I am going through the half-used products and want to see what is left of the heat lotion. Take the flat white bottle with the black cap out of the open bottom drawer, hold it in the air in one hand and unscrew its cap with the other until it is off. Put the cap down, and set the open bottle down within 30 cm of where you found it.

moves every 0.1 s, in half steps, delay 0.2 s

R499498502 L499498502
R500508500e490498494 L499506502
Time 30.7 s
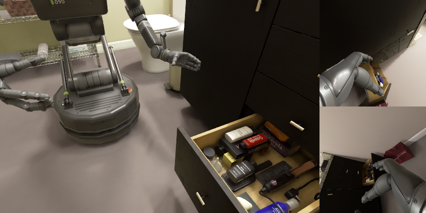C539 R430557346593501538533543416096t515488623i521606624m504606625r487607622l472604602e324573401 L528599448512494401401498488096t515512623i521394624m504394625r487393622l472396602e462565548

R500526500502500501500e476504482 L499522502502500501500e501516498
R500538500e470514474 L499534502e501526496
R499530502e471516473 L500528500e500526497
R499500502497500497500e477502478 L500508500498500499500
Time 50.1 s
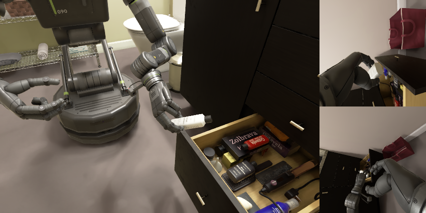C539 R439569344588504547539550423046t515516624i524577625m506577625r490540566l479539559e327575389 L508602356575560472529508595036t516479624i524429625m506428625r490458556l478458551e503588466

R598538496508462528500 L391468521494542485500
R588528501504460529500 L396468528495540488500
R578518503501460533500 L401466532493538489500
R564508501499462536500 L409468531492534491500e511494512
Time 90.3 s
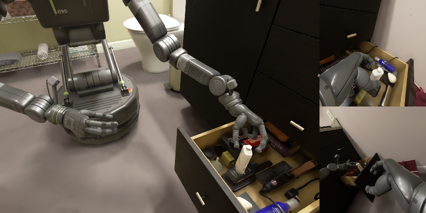C539 R459606360586537536544483412046t515516625i524577625m506577625r490540566l479539560e334576386 L570619350481565426403500525050t515486624i524421625m506421625r490460566l479461559e506582454

L482450566
L472448571
L467448574
L468452570
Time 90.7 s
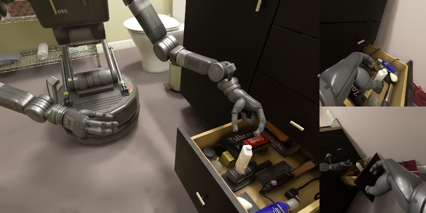C539 R459606360586537536544483412046t515516625i524577625m506577625r490540566l479539560e334576386 L568610361481565426403500525050t515486624i524421625m506421625r490460566l479461559e504588467

L473458561
L477466546
L484476531
L490484518
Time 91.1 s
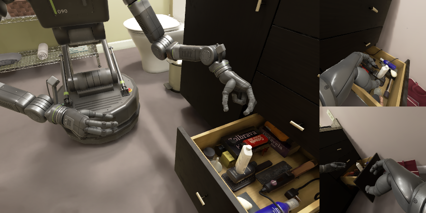C539 R459606360586537536544483412046t515516625i524577625m506577625r490540566l479539560e334575386 L562602375481565426403500525050t515486624i524421625m506421625r490460566l479461559e501591479

L496492507
hold
hold
hold
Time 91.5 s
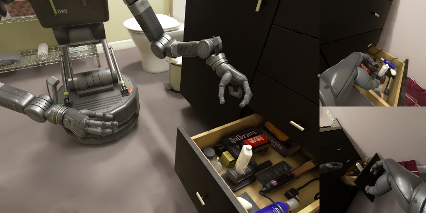C539 R459606360586537536544483412046t515516625i524577625m506577625r490540566l479539560e334576386 L561599378481565426403500525050t515486624i524421625m506421625r490460566l479461559e501591481

hold
hold
hold
hold
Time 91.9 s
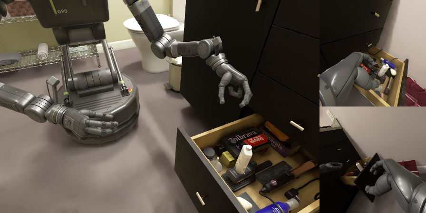C539 R459606360586537536544483412046t515516625i524577625m506577625r490540566l479539560e334576386 L561599378481565426403500525050t515486624i524421625m506421625r490460566l479461559e501591481

hold
hold
hold
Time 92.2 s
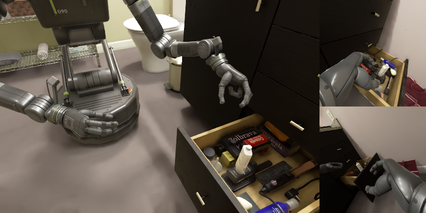C539 R459606360586537536544483412046t515516625i524577625m506577625r490540566l479539560e334576386 L561599378481565426403500525050t515486624i524421625m506421625r490460566l479461559e501591481

hold
hold
hold
hold
hold
hold
hold
hold
hold
hold
L499496502
done
